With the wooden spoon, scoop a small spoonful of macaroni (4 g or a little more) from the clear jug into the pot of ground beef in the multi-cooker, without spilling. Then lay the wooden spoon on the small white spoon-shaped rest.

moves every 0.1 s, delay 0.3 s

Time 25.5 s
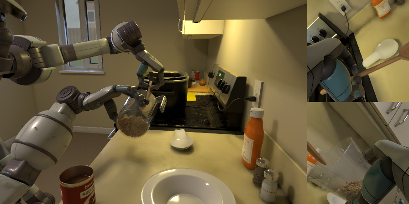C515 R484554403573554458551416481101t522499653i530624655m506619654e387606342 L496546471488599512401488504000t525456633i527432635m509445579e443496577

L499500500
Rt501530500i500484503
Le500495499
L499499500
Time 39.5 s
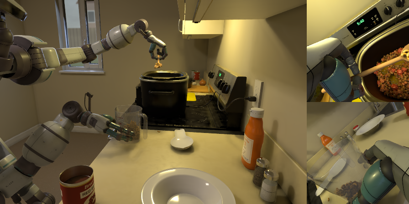C515 R471588457587539531533500406108t521495653i530626655m506622654e349636402 L510520602503599510400503499000t525456633i528432635m509445579e380512622

R476494491e485501491 L502487486516505492500
R474494491e484501490 L501488484516505493500
R473495491e482501491 L501490483517505493500
R474495491e482500492 L500492482517506492500
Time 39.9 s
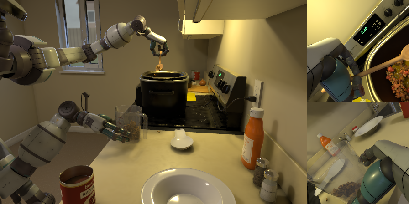C515 R466587455587539531533500406119t521485651i530629654m506630654e345636400 L513514599516593534401514509000t525456633i528432635m509445579e381511622

R477495492e483500493 L498493481516506492500
R482495494e487499495 L497494481516505493500
R487497495e491499496 L497497481515505493500
L498499484511504495500
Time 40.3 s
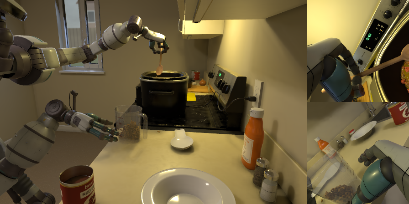C515 R453584451587539531533500406119t521486651i530629654m506630654e335637395 L513508591531577556405522523000t525456633i528432635m509445579e380512622

R499500500 L498499489508503497500
L499499495504501498500
hold
hold
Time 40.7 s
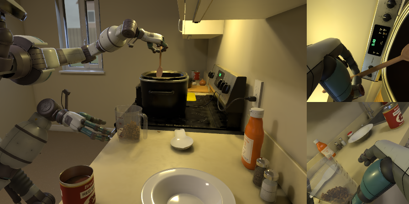C515 R449583449587539531533500406119t521486651i530629654m506630654e333637394 L513506584542561567409525534000t525456633i528432635m509445579e379513622

hold
hold
hold
L500500500
